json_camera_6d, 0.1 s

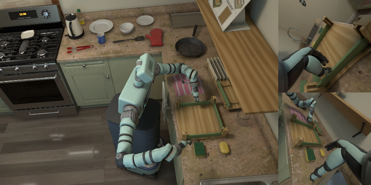R 257 331 1383, 24 52 82, 74 -64 19, 81, tips 13 -10 103, 18 89 104, 3 90 105. L 432 53 1789, 25 63 74, -11 -74 67, 15, tips 13 -25 104, 18 -53 105, 4 -53 105. Base. Camera 2421, -7 -65 -76
{"right": {"position": [0.257, 0.331, 1.383], "rotation": [-0.627, -0.564, 0.537, 0.742, -0.642, 0.193], "gripper": 0.081, "thumb": [0.013, -0.010, 0.103], "index": [0.018, 0.089, 0.104], "middle": [0.003, 0.090, 0.105]}, "left": {"position": [0.432, 0.053, 1.789], "rotation": [-0.961, 0.250, 0.118, -0.110, -0.736, 0.668], "gripper": 0.015, "thumb": [0.013, -0.025, 0.104], "index": [0.018, -0.053, 0.105], "middle": [0.004, -0.053, 0.105]}, "base": [0.000, 0.000, 0.000]}

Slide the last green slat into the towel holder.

{"right": {"position": [0.257, 0.331, 1.383], "rotation": [-0.627, -0.564, 0.538, 0.742, -0.641, 0.194], "gripper": 0.081, "thumb": [0.013, -0.010, 0.103], "index": [0.018, 0.089, 0.104], "middle": [0.003, 0.090, 0.105]}, "left": {"position": [0.436, 0.031, 1.765], "rotation": [-0.958, 0.271, 0.089, -0.144, -0.729, 0.669], "gripper": 0.015, "thumb": [0.013, -0.025, 0.104], "index": [0.018, -0.053, 0.105], "middle": [0.004, -0.053, 0.105]}, "base": [0.000, 0.000, 0.000]}
